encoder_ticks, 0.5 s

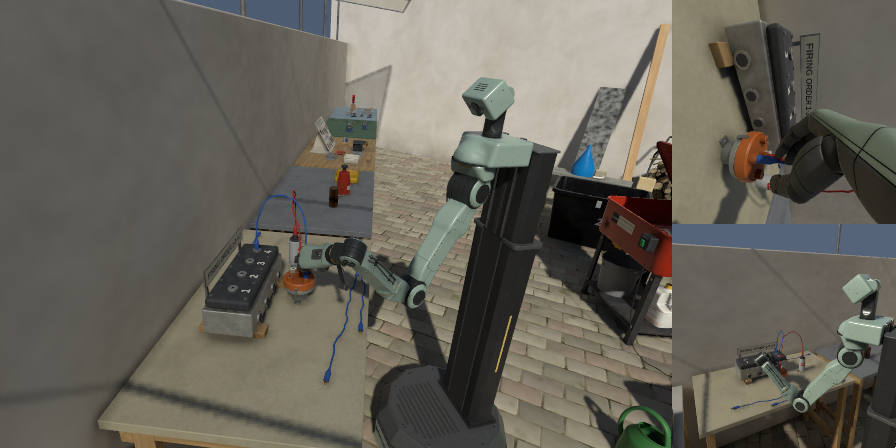R joints -18 28 109 -65 -105 -15, 613 -44 174, -21 -73 -65, 94 -34 8, 27, tips 19 33 149, 31 79 150, 8 79 150, -13 48 79. Torso joints 593. Base. Camera 887 1122 870, -26 -88 -40, -96 27 4
1838,2365,3286,1313,855,1881,27,19,33,149,31,79,150,8,79,150,-13,48,79,593,0,0,2048

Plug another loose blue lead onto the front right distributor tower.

1979,2230,3550,1547,770,1930,27,19,33,149,31,79,150,8,79,150,-13,48,79,593,0,0,2048
